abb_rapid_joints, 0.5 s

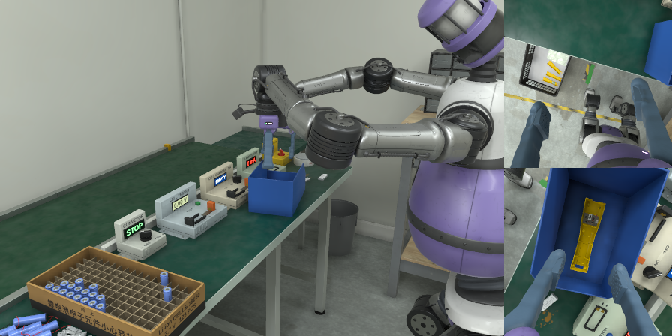R joints 101 -3 -121 40 -45 74 109, 625 2 165, -5 23 -97, 97 26 1, 56. L joints 101 56 -85 96 96 -102 -108, 500 330 272, 3 0 -100, 51 -86 1, 100. Torso joints 191. Camera -46 1327 664, 48 -80 -35, -86 -51 -1
T_ROB_R: MoveAbsJ [100.8,-3.3,-121.3,40.2,-45.1,73.6,109.2], vmax, fine, tool0;
T_ROB_R: g_MoveTo 56.1;
T_ROB_L: MoveAbsJ [100.8,55.7,-85.2,96.2,96.4,-101.9,-107.8], vmax, fine, tool0;
T_ROB_L: g_MoveTo 99.8;
Set_torso [190.6];

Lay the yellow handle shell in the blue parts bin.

T_ROB_R: MoveAbsJ [104.0,-3.5,-119.8,38.9,-44.3,77.7,109.4], vmax, fine, tool0;
T_ROB_L: MoveAbsJ [100.8,55.8,-85.2,96.3,96.4,-101.9,-107.8], vmax, fine, tool0;
